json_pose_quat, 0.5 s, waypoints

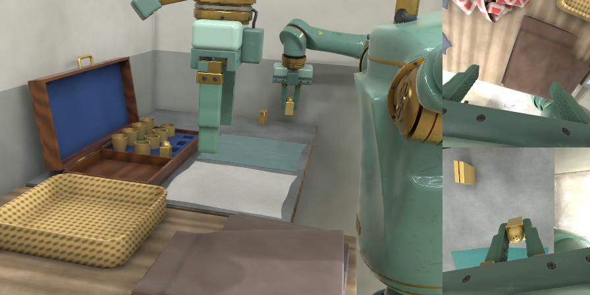R 314 -564 92, 0 -17 -99, -100 -3 0, 23. L 396 385 259, 0 0 -100, 0 -100 0, 110. Base. Camera 317 954 411, 12 -95 -29, -99 -14 5
{"right": {"position": [0.314, -0.564, 0.092], "rotation": [0.061, 0.715, -0.694, 0.060], "gripper": 0.023}, "left": {"position": [0.396, 0.385, 0.259], "rotation": [0.000, -1.000, 0.000, 0.000], "gripper": 0.110}, "base": [0.000, 0.000, 0.000]}

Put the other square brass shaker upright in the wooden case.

{"right": {"position": [0.396, -0.502, 0.092], "rotation": [0.064, 0.698, -0.711, 0.058], "gripper": 0.017}, "left": {"position": [0.396, 0.386, 0.259]}}
